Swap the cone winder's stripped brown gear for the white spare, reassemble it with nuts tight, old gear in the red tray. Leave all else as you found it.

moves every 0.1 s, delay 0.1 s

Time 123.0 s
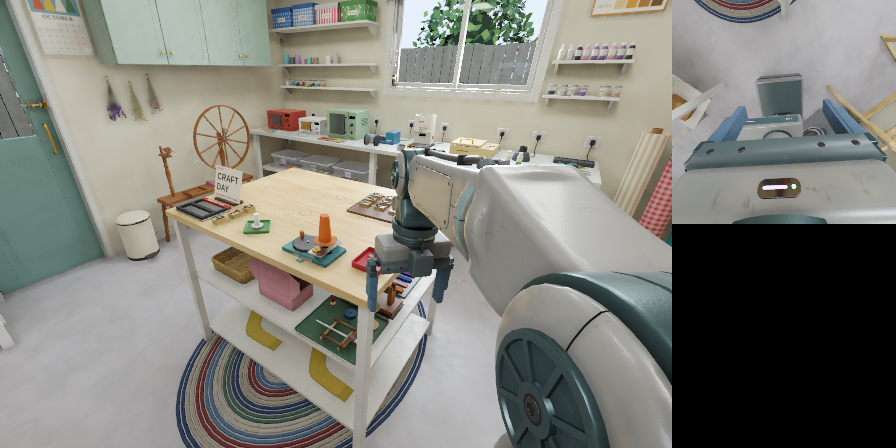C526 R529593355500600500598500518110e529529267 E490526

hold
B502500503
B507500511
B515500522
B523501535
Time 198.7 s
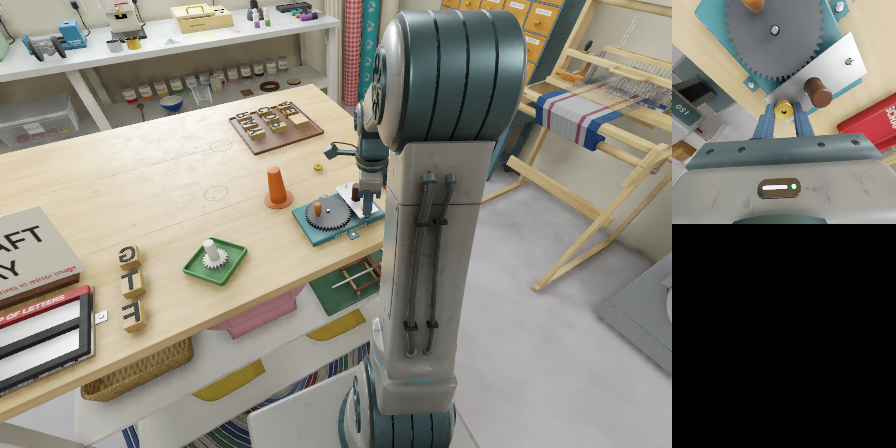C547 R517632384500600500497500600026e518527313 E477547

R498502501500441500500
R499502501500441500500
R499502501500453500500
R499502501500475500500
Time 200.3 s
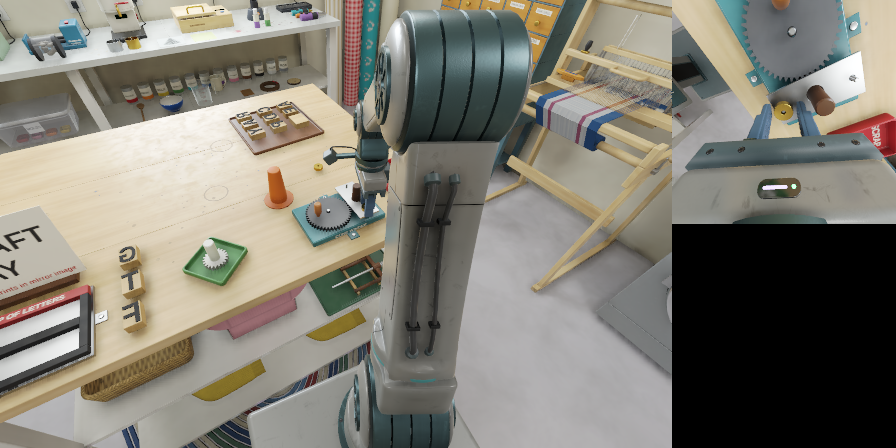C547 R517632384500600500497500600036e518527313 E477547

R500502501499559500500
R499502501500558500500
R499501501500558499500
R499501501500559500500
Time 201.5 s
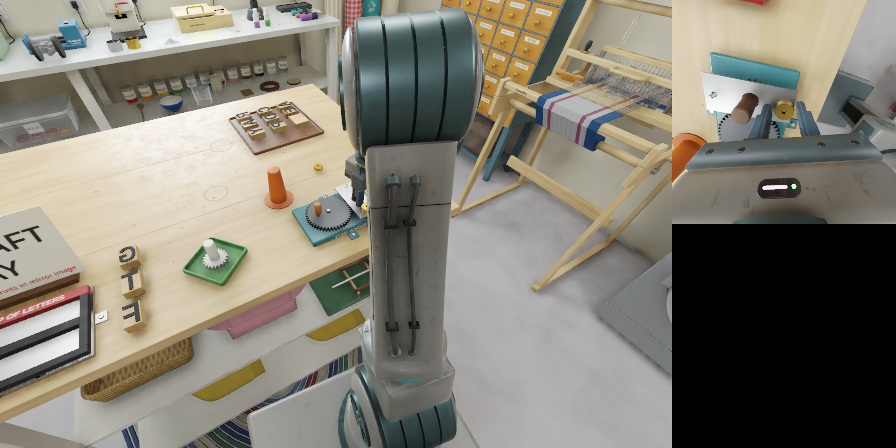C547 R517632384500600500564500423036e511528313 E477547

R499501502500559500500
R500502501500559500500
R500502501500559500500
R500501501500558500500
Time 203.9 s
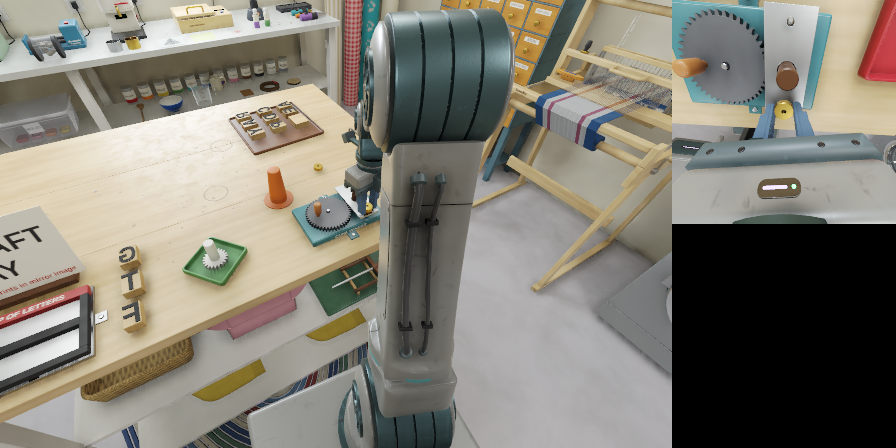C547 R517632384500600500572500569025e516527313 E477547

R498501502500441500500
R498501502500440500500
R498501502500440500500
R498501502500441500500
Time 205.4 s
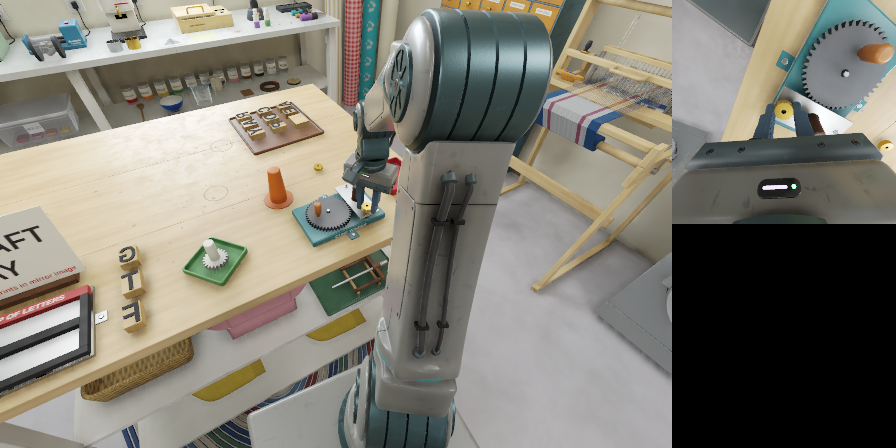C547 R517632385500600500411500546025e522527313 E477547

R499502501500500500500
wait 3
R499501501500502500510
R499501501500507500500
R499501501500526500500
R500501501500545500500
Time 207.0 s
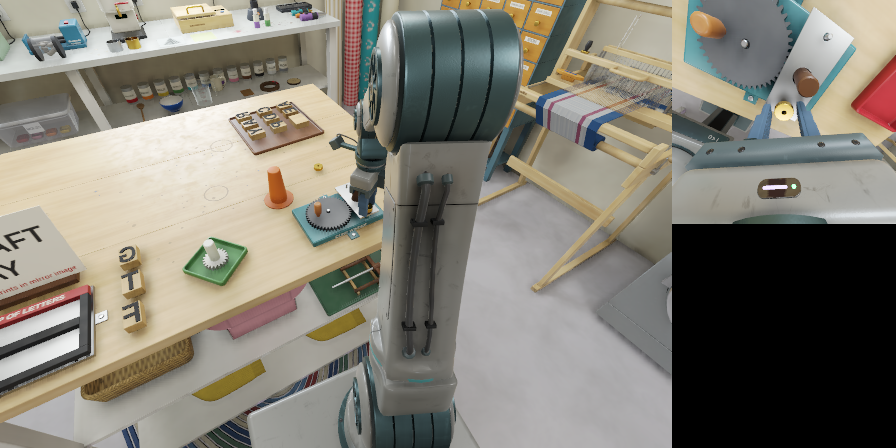C547 R517632385500600500556500583035e517527313 E477547

R500501501500559500500
R500501501500559500500
R499502501500558500500
R500502501500558500500
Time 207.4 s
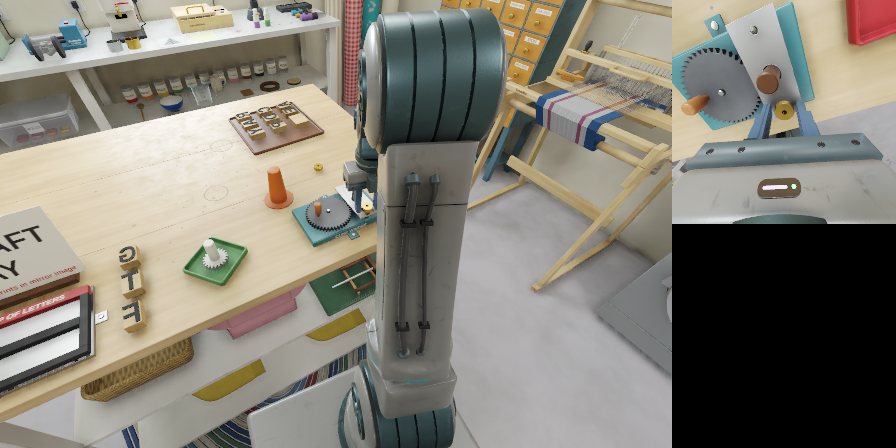C547 R517632384500600500599500515035e515527313 E477547

R500501501500559500500
R500501501500559500500
R499501501500559500500
R499502501500559500500
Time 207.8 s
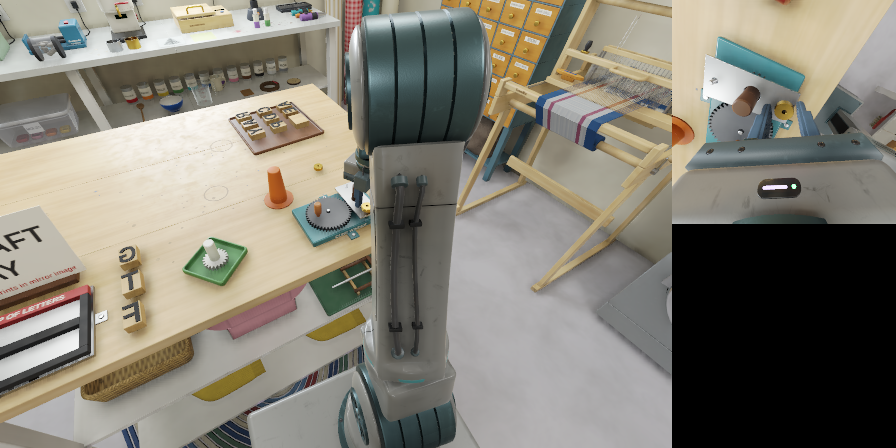C547 R517632384500600500578500437035e512528313 E477547

R500502501500559500500
R500501501500559500500
R500501501500559500500
R500501502500558500500
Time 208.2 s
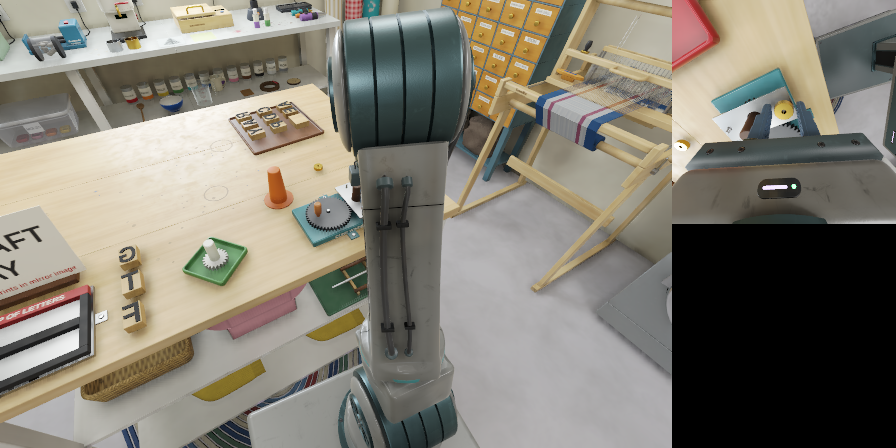C547 R517632384500600500516500401035e509528313 E477547

R500502502500558500500
R499501501500555500500
R499501501500537500500
R500501501500513500465
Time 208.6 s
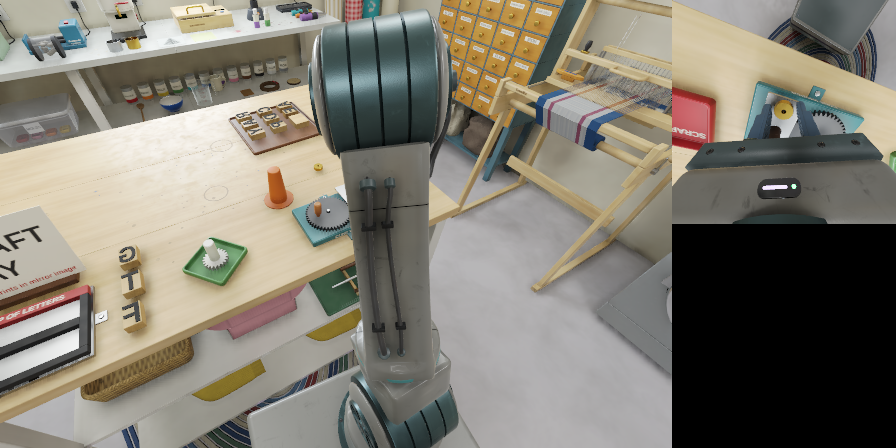C547 R517632384500600500434500425035e506528313 E477547

R501502502500481500500
R500502501500456500500
R499501501500443500500
R499501501500441500500
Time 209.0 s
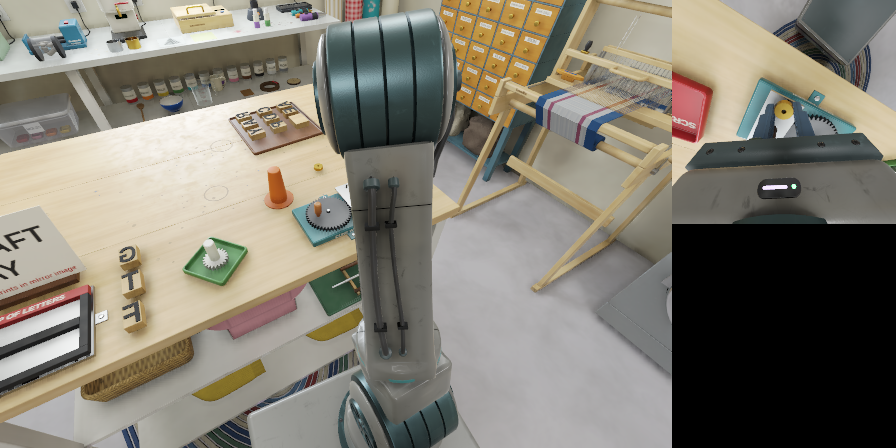C547 R517632384500600500462500407026e507528313 E477547

R499501501500440500500
R500501501500440500500
R500501502500440500500
R500501502500441500500
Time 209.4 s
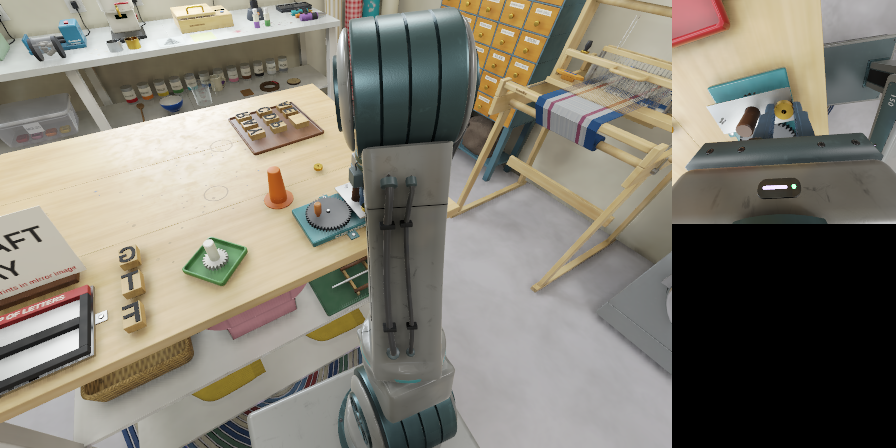C547 R517632384500600500544500410026e510528313 E477547

R499501502500441500500
R499501502500441500500
R499501502500441500500
R499501502500441500500
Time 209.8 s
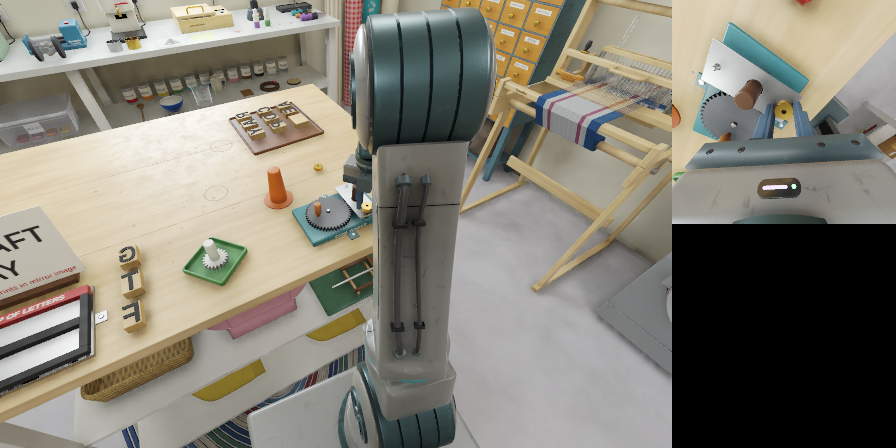C547 R517632384500600500596500472026e513528313 E477547

R499502502500440500500
R499502502500440500500
R499502502500441500500
R499502502500441500500
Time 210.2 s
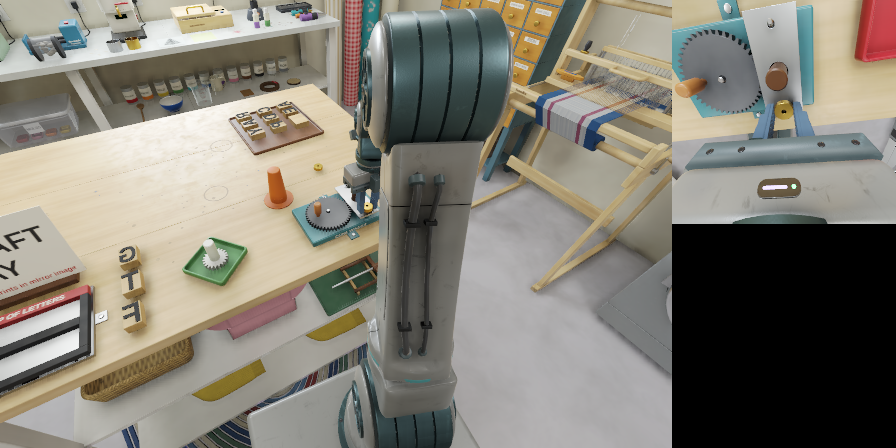C547 R517632384500600500585500553026e515527313 E477547

R499502502500441500500
R499502502500440500500
R499502502500440500500
R499502502500441500500
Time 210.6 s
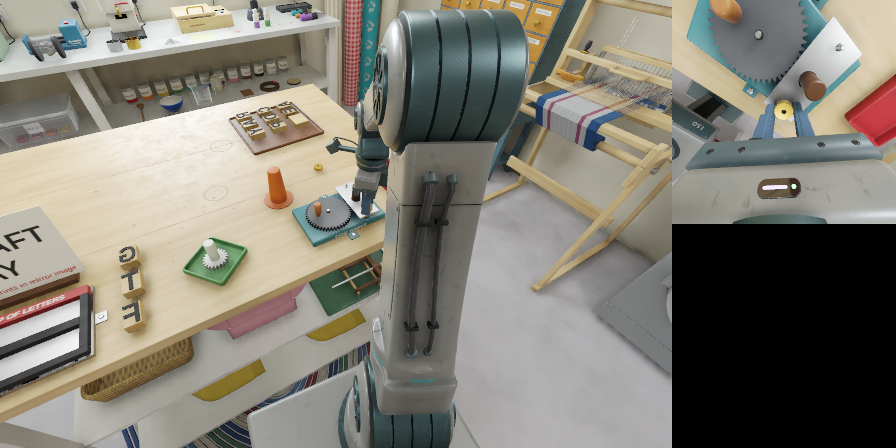C547 R517631384500600500528500596026e518527313 E477547

R499502502500441500500
R499502501500441500500
R499502501500441500500
R499502501500444500500
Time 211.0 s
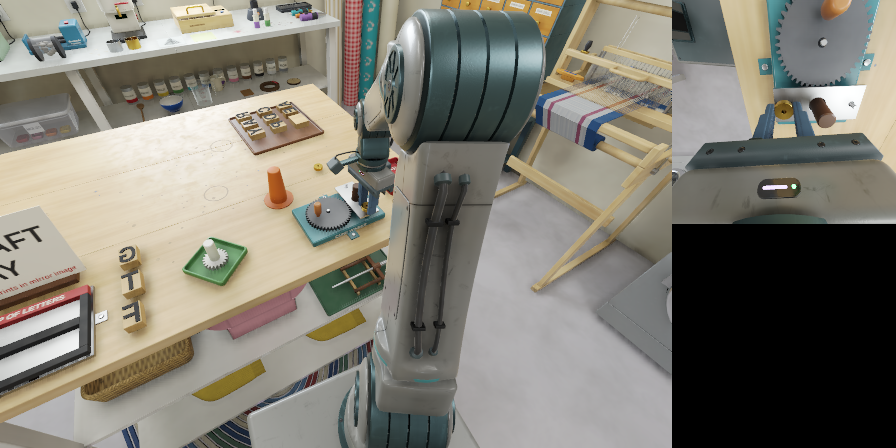C547 R517631384500600500439500579026e520527313 E477547

R499502501500464500500
R499502501500485500500
hold
hold
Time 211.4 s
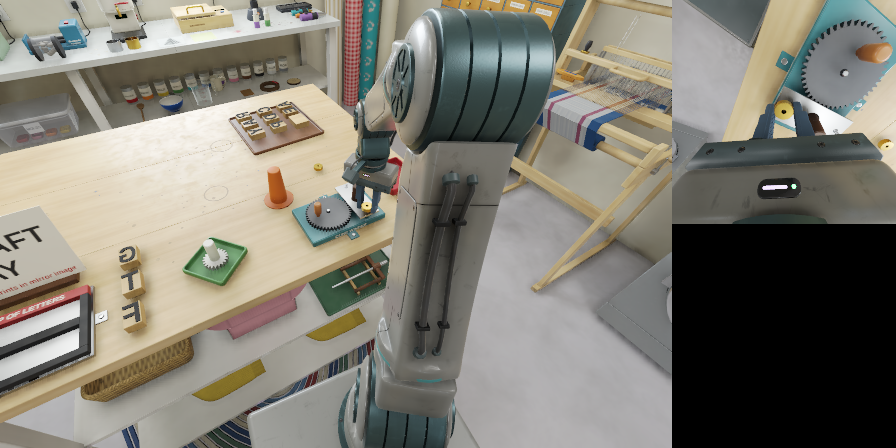C547 R517631384500600500412500547026e522527313 E477547

R499502501500501500510
R499502501500506500509
R499501501500525500500
R500501501500545500500
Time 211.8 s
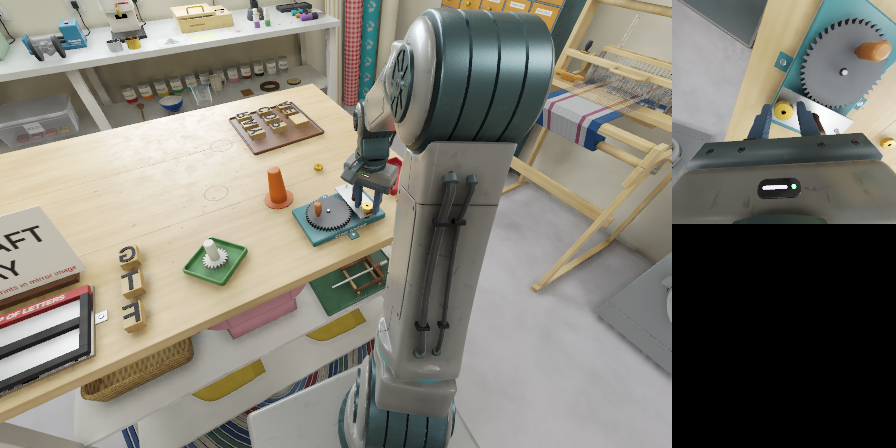C547 R517632384500600500415500552035e522527313 E477547

R500501502500557500500
R500501502500559500500
R499501501500559500500
R499501501500559500500
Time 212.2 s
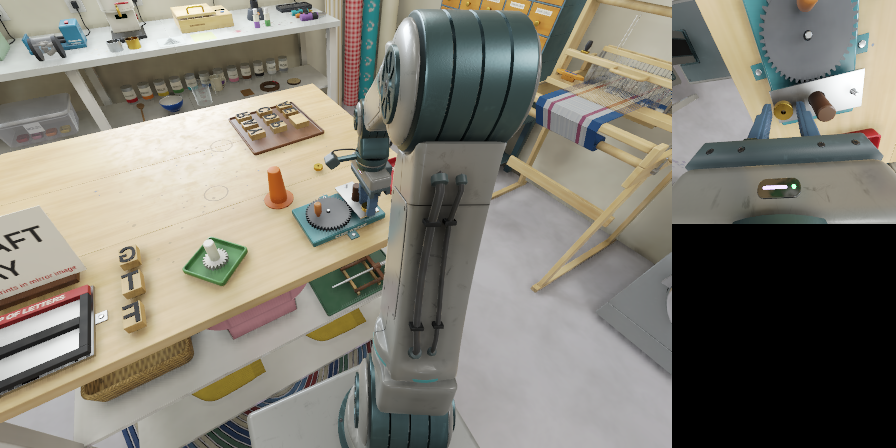C547 R517631384500600500476500597035e520527313 E477547

R500502501500559500500
R500502501499559500500
R500502501499559500500
R499501501500558500500
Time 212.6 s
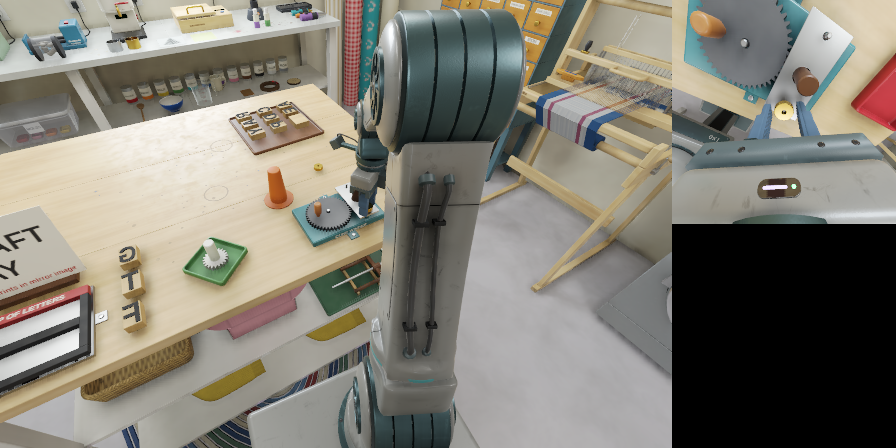C547 R517632384500600500556500583035e517527313 E477547

R500501501500558499500
R499501501500559500500
R499502502500559500500
R500501502500559500500
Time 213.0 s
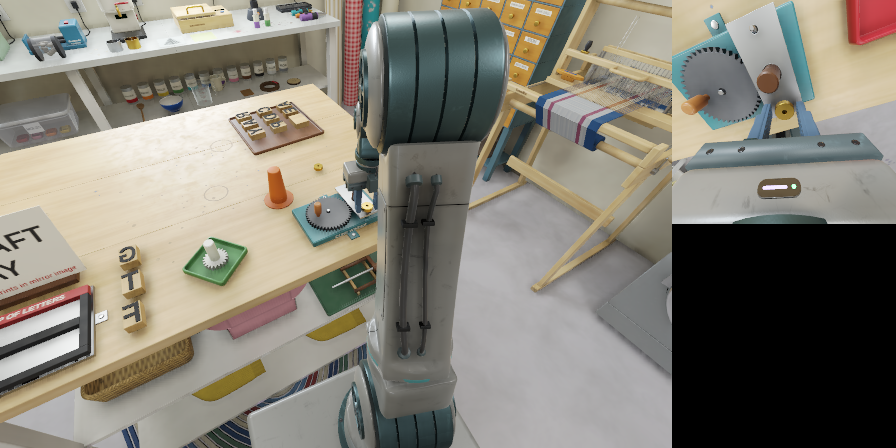C547 R517632384500600500599500515035e515527313 E477547

R500501501500559500500
R500501501500559500500
R500502501500558500500
R499501501500559500500
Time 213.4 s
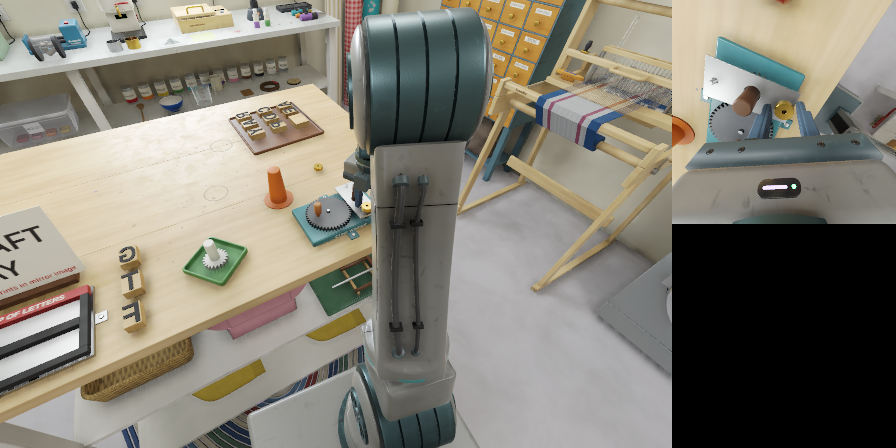C547 R517631384500600500578500437035e512528313 E477547

R499501501500559500500
R500501501500559500500
R500502502500559500500
R500502501500559500500
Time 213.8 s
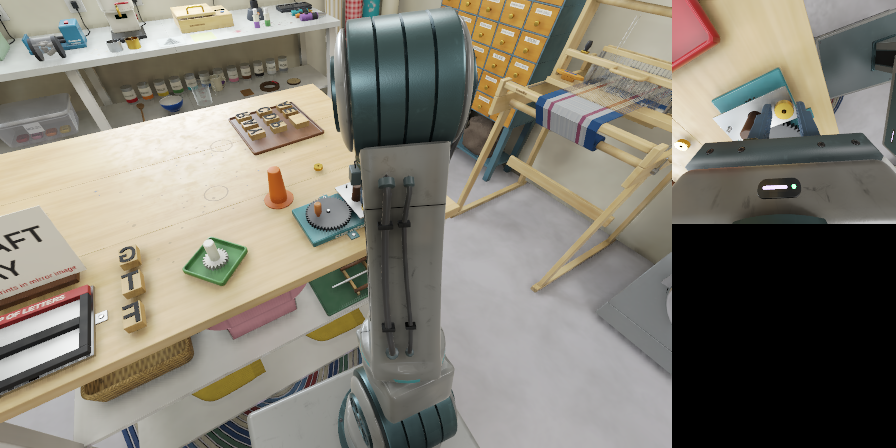C547 R517631384500600500506500400035e509528313 E477547

R499501501500558500500
R500501501500558500500
R500501502500559499500
R500502502500556499500
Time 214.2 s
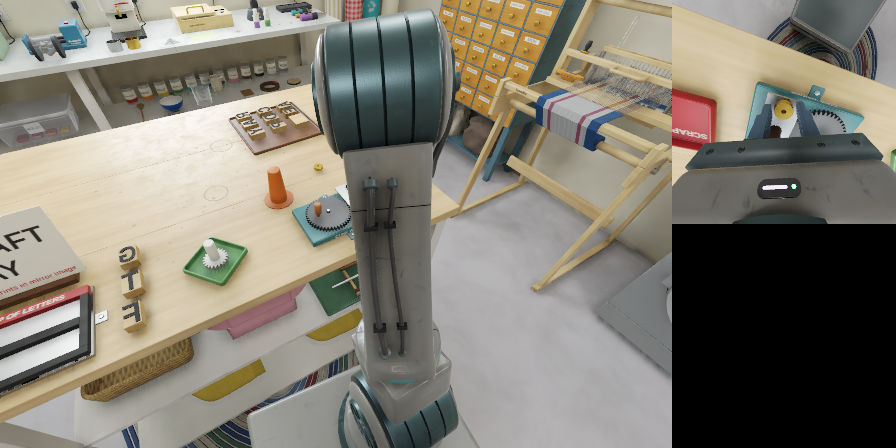C547 R517631384500600500431500428035e506528313 E477547

R499501501500537500500
R500501501500513500465
R500501501500481500500
R499502501500456500500
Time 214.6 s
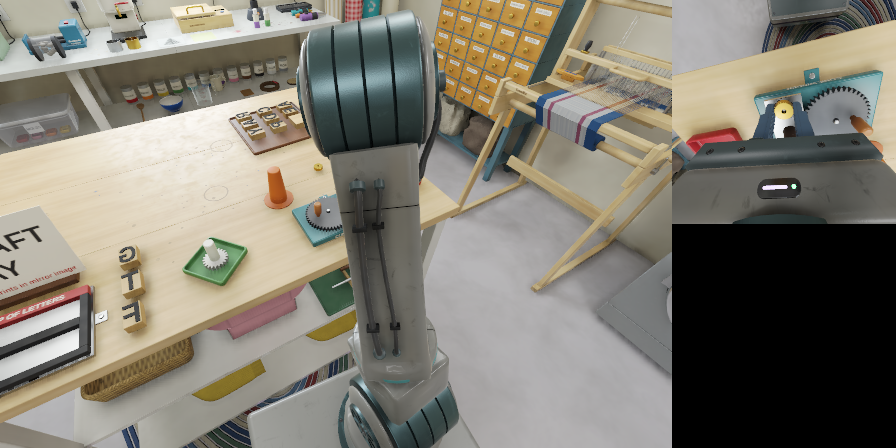C547 R517631384500600500408500461025e504529313 E477547

R499502501499443500500
R500502501499440500500
R500502501500440500500
R500502501500440500500
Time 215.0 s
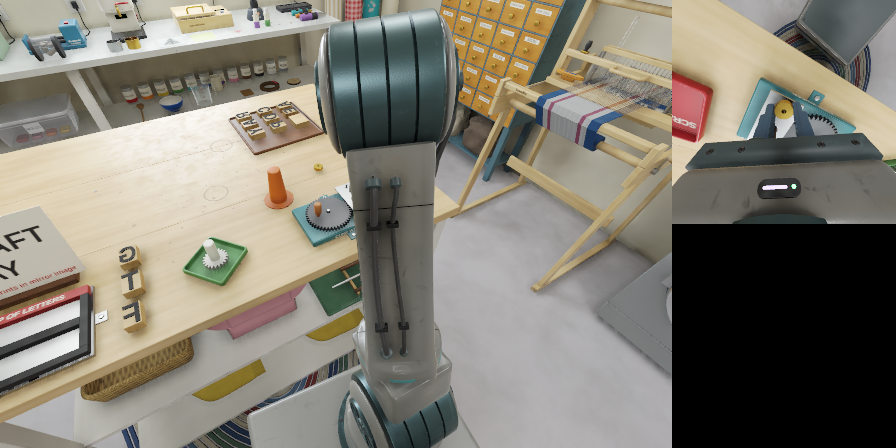C547 R517631384500600500462500407025e507528313 E477547

R500502501499441500500
R500502501500441500500
R500502502500441500500
R500502502499441500500
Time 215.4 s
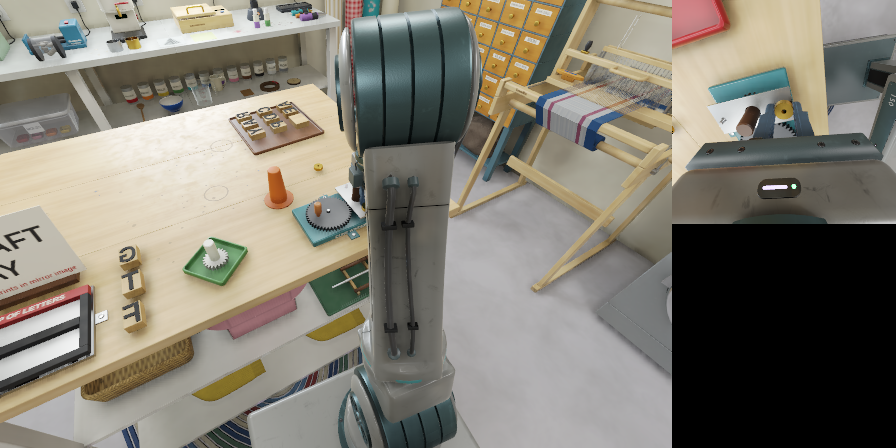C547 R517631384500600500534500406025e510528313 E477547

R500502502499441500500
R499502502499440500500
R499502502500440500500
R499502502500441500500
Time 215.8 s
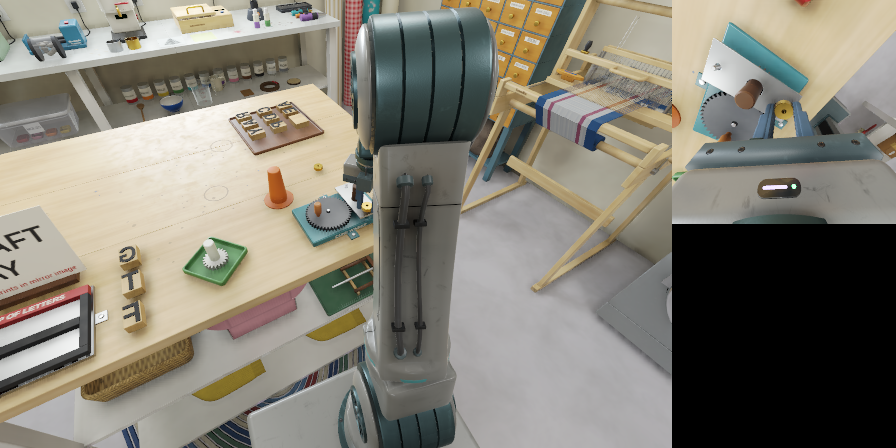C547 R517631384500600500596500472025e513527313 E477547

R499502502500441500500
R499502502500440500500
R499502502500440500500
R499502502500441500500
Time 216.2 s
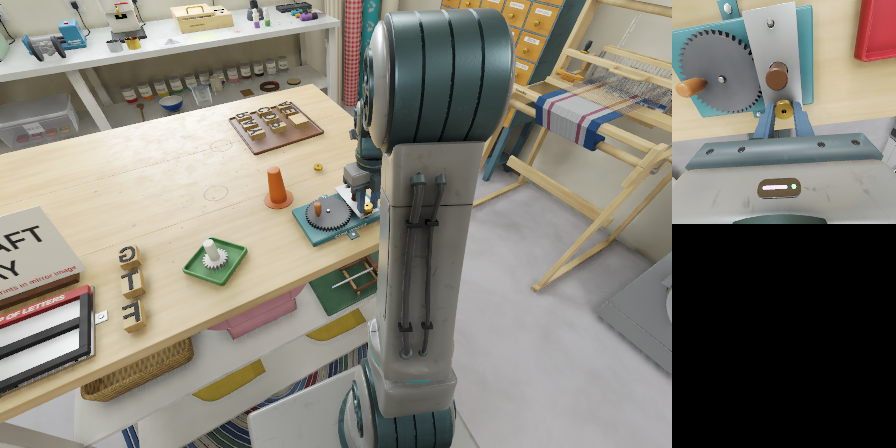C547 R517631384500600500585500553025e516527313 E477547

R499502502500441500500
R499502502500441500500
R499502502500441500500
R499502502500440500500
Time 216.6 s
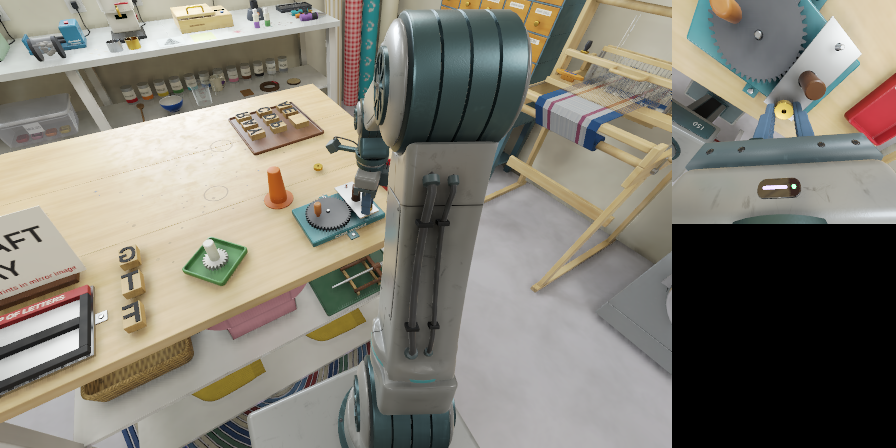C547 R517631384500600500519500598025e518527313 E477547

R499502502499440500500
R499502501499441500500
R499502501500441500500
R499502501500444500500
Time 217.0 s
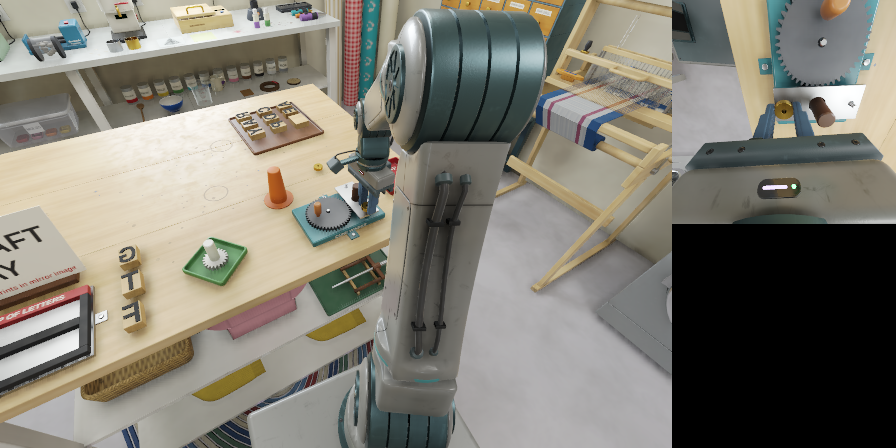C547 R517631384500600500439500580025e521527313 E477547

R499502501500464500500
R499502501500485500500
hold
hold
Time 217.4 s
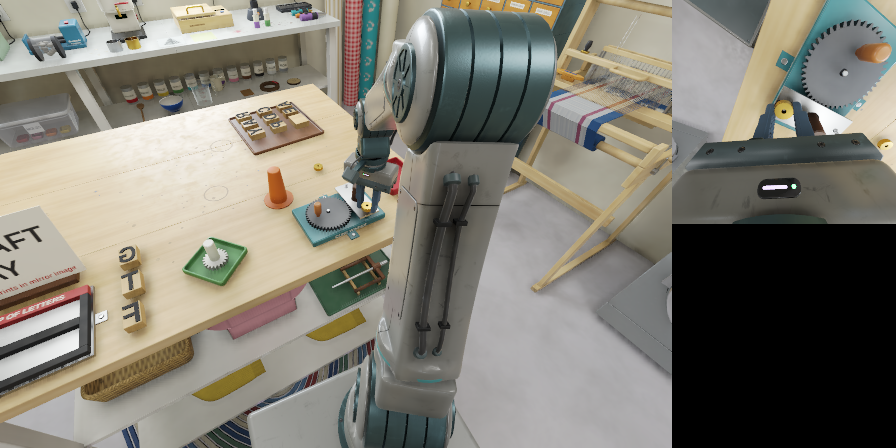C547 R517631384500600500411500547025e522527313 E477547

R499502501500502500510
R499502501500507500500
R499502501500525500500
R500501501500545500500
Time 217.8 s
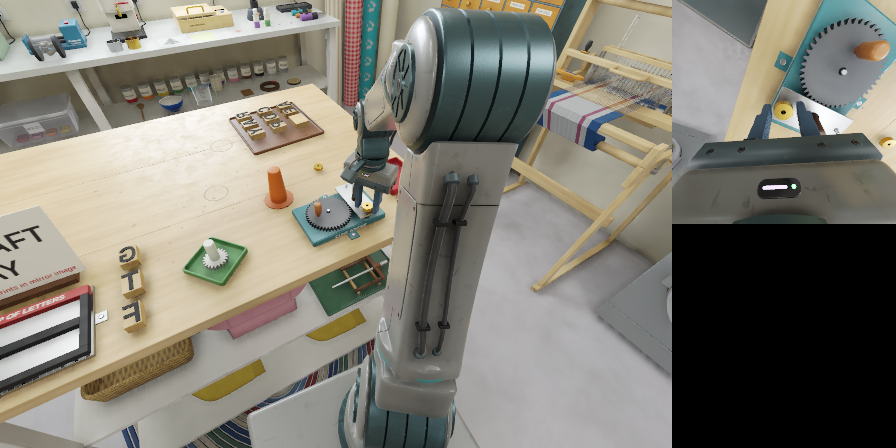C547 R517631384500600500415500553035e522527313 E477547

R499501501500557500500
R500501501500559500500
R500502501500559500500
R500502501500559500500
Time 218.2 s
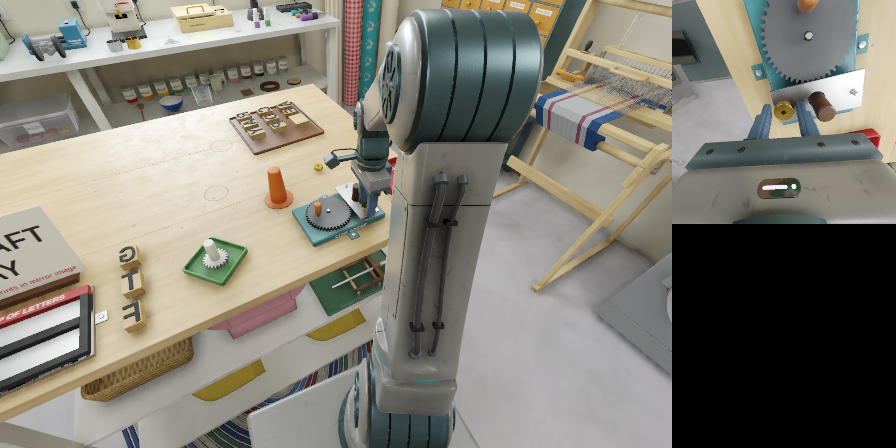C547 R517631384500600500476500597035e520527313 E477547

R499501501500559500500
R500501502499559500500
R500501502499559500500
R500502501500559500500
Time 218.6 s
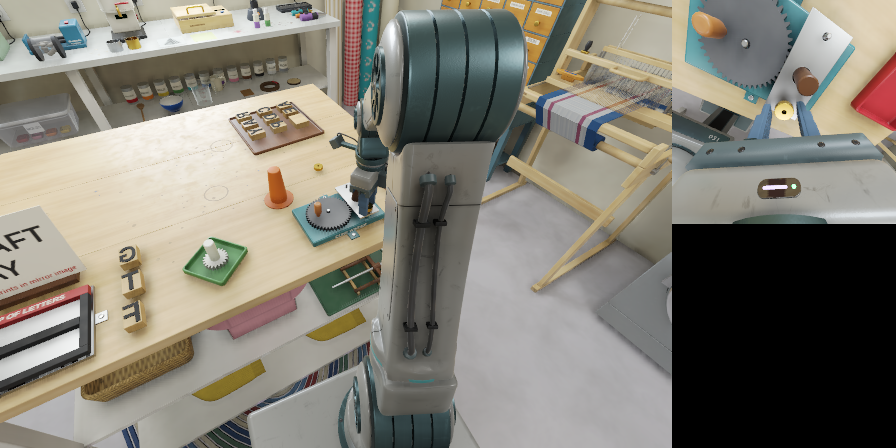C547 R517631385500600500556500583035e518527313 E477547

R499501501500558499500
R499501501500558500500
R499502502500559500500
R500502501500559500500
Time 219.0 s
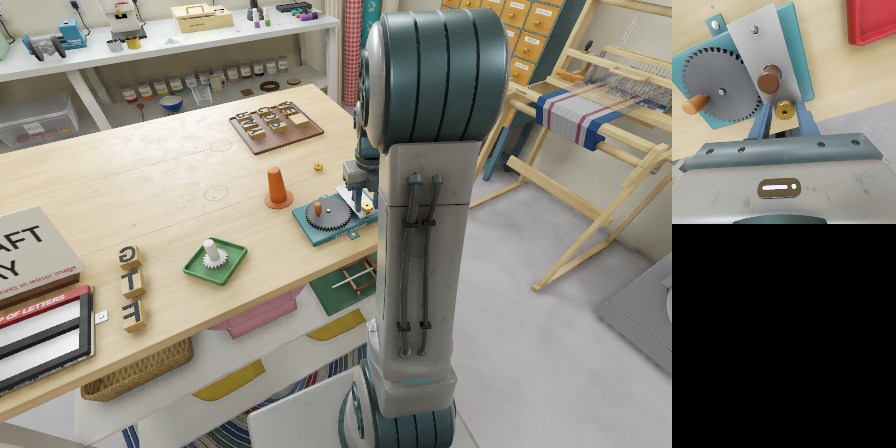C547 R517631384500600500599500515035e515527313 E477547

R500501501500559500500
R500501501500559500500
R500501501500559500500
R500501501500559500500
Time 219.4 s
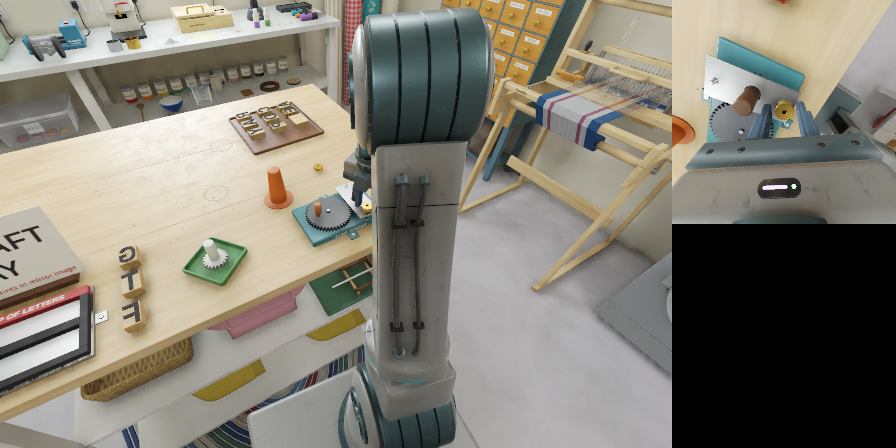C547 R517631384500600500578500437035e512528313 E477547

R500501501500559500500
R500502501500559500500
R499502501500558500500
R499501502500558500500
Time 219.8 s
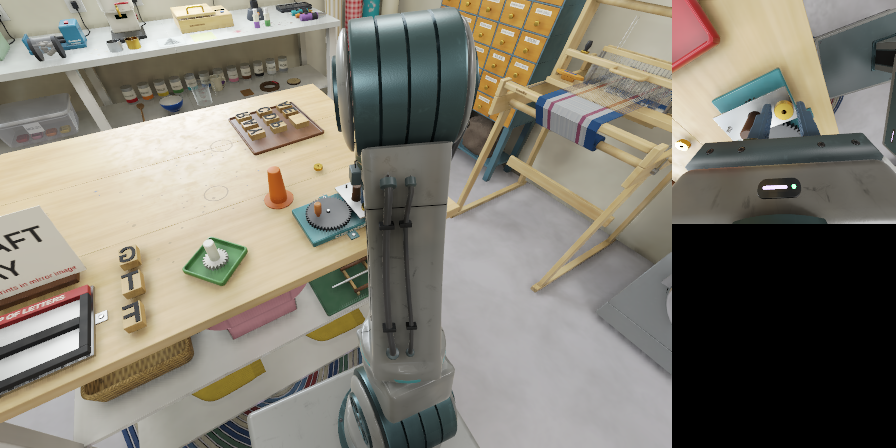C547 R517631384500600500506500400035e510528313 E477547

R500501501500559499500
R500501501500559499500
R500502501500559500500
R500502502500555500500
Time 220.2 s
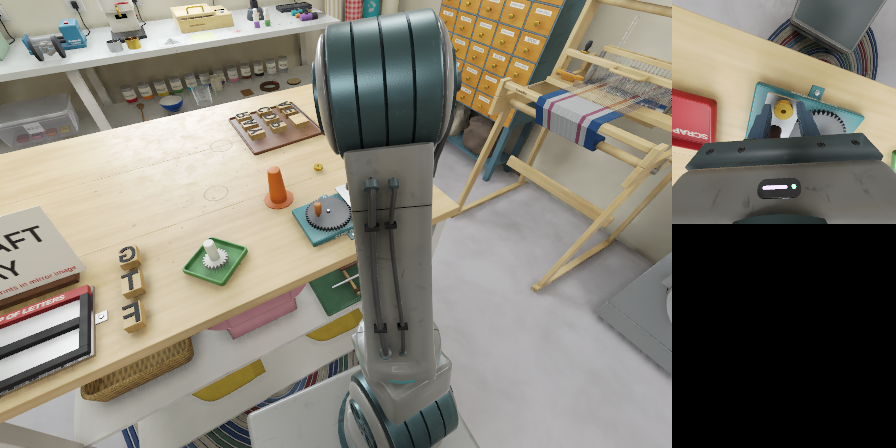C547 R517631384500600500431500428035e506528313 E477547

R500501501500537500500
R499501501500513500465
R499501501500481500500
R499502501500456500500
